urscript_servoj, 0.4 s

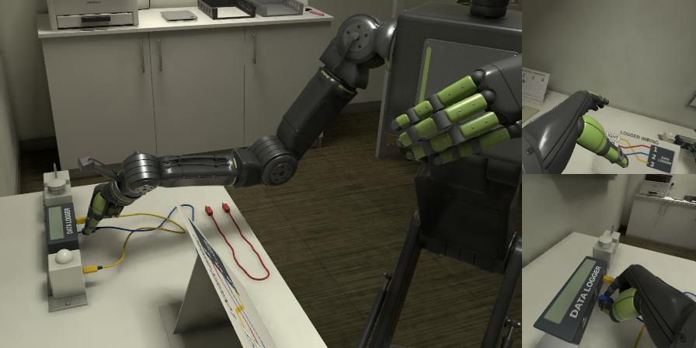R joints 21 25 22 71 -27 -81 109, 442 -644 53, 40 -29 -87, -60 -80 -1, 1, tips 19 35 124, 16 57 125, 6 45 63, -10 43 56, -22 42 51. L joints 64 22 -15 105 62 -89 56, 527 74 493, 4 -76 -64, -98 8 -17, 96, tips 15 12 123, 21 -106 124, 4 -106 125, -13 -107 122, -28 -104 102. Torso joints 446. Base. Camera 1120 249 719, -75 -49 -45, -56 83 2
servoj([0.3627, 0.4318, 0.3784, 1.2462, -0.4797, -1.4116, 1.9098]) # right
rq_move(253) # right
set_thumb([0.019, 0.035, 0.124]) # right
set_index([0.016, 0.057, 0.125]) # right
set_middle([0.006, 0.045, 0.063]) # right
set_ring([-0.010, 0.043, 0.056]) # right
set_little([-0.022, 0.042, 0.051]) # right
servoj([1.1155, 0.3781, -0.2661, 1.8263, 1.0828, -1.5481, 0.9818]) # left
rq_move(0) # left
set_thumb([0.015, 0.012, 0.123]) # left
set_index([0.021, -0.106, 0.124]) # left
set_middle([0.004, -0.106, 0.125]) # left
set_ring([-0.013, -0.107, 0.122]) # left
set_little([-0.028, -0.104, 0.102]) # left
set_torso([0.446])
set_base([0.000, 0.000, 0.0000])

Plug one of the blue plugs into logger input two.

servoj([0.3651, 0.4311, 0.3773, 1.2426, -0.4826, -1.4093, 1.9131]) # right
rq_move(255) # right
set_thumb([0.021, 0.054, 0.117]) # right
set_index([0.020, 0.038, 0.117]) # right
set_little([-0.021, 0.041, 0.051]) # right
servoj([1.1158, 0.3775, -0.2668, 1.8252, 1.0823, -1.5477, 0.9814]) # left
set_base([0.000, 0.000, -0.0003])
